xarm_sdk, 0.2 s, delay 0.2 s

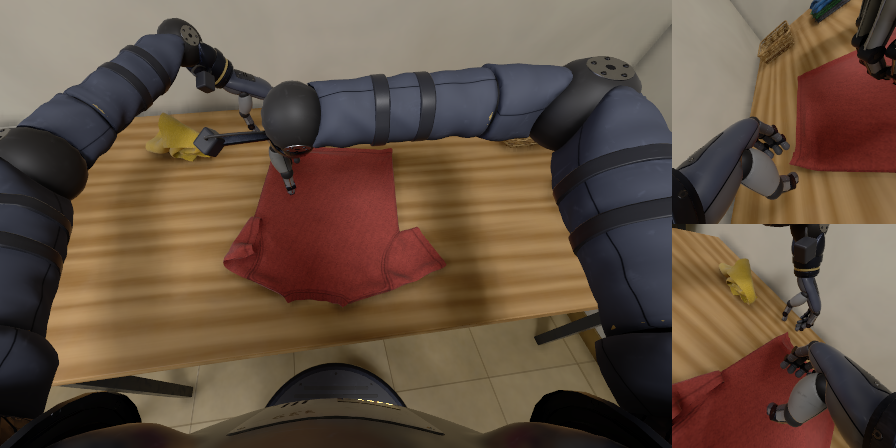R 497 93 119, 4 1 -100, 96 29 4, 56, tips 15 12 124, 21 83 126, 4 83 125, -12 83 122, -28 85 109. L 692 167 88, 1 -4 -100, -38 92 -4, 35, tips 15 -22 124, 21 -72 125, 4 -72 126, -13 -73 122, -28 -74 110. Base. Head 0 55. Camera 122 0 490, 57 0 -82, 0 -100 0
right.set_servo_cartesian([496.6, 93.4, 119.4, 177.5, -0.1, 106.9])
right.set_gripper_position(492)
right.move_thumb(14.9, 12.2, 124.4)
right.move_index(20.8, 82.8, 125.5)
right.move_middle(4.0, 82.8, 125.5)
right.move_ring(-12.2, 82.7, 121.7)
right.move_little(-27.8, 85.1, 109.1)
left.set_servo_cartesian([692.5, 166.8, 87.6, -177.9, -0.2, -157.4])
left.set_gripper_position(313)
left.move_thumb(14.9, -21.7, 124.2)
left.move_index(20.9, -71.9, 125.5)
left.move_middle(4.2, -72.1, 125.5)
left.move_ring(-12.8, -72.5, 121.8)
left.move_little(-27.8, -74.5, 109.6)
base.move(0.0, 0.0, 0.0)
head.move(-0.1, 55.0)

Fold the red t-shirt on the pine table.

right.set_servo_cartesian([441.2, 132.6, 99.8, 176.5, 0.2, 105.0])
right.set_gripper_position(371)
right.move_thumb(15.0, 17.8, 124.4)
right.move_index(20.8, 77.8, 125.5)
right.move_middle(4.0, 79.2, 125.3)
right.move_ring(-12.2, 79.1, 121.7)
right.move_little(-27.7, 81.2, 109.2)
left.set_servo_cartesian([699.2, 158.0, 70.6, -176.9, 0.3, -161.1])
left.set_gripper_position(311)
left.move_thumb(15.0, -21.4, 124.2)
left.move_index(20.9, -71.5, 125.4)
left.move_middle(4.2, -71.7, 125.5)
left.move_ring(-12.8, -72.0, 121.8)
left.move_little(-27.8, -74.6, 109.6)
base.move(0.1, 0.0, 0.0)
head.move(-0.1, 54.9)
